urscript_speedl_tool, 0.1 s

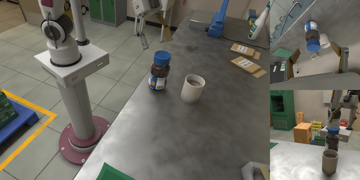R 109 337 632, 34 81 -48, 80 2 60, 120. Camera 539, 3 69 72, 100 -4 0

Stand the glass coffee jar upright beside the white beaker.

speedl(in_tool([0.037, 0.018, -0.054, -0.11, -0.01, -0.16]), a=5)
rq_move(43)
